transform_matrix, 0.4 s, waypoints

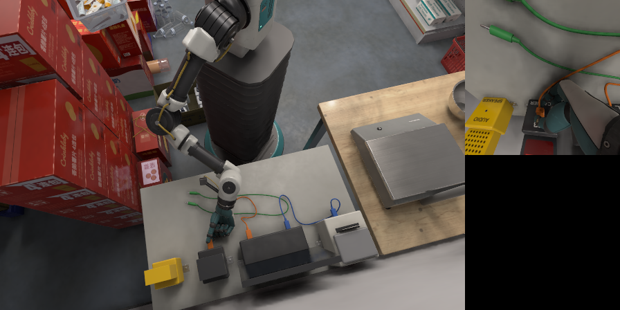R 294 -661 895, 17 -98 -8, 18 11 -98, 11, tips 14 28 124, 16 65 125, 7 44 65, -10 41 58, -22 40 52. Base. Camera 412 -649 1844, -23 29 -93, 82 58 -3
matrix: -0.969 0.178 0.174 0.294 -0.156 0.108 -0.982 -0.661 -0.193 -0.978 -0.077 0.895; gripper: 0.011; thumb: 0.014 0.028 0.124; index: 0.016 0.065 0.125; middle: 0.007 0.044 0.065; ring: -0.010 0.041 0.058; little: -0.022 0.040 0.052
base: 0.000 0.000 0.000

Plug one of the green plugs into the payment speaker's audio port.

matrix: -0.968 0.180 0.174 0.294 -0.156 0.108 -0.982 -0.650 -0.196 -0.978 -0.077 0.894; gripper: 0.013; thumb: 0.015 0.026 0.124; index: 0.016 0.067 0.125; middle: 0.006 0.043 0.074; ring: -0.010 0.040 0.064; little: -0.021 0.039 0.057
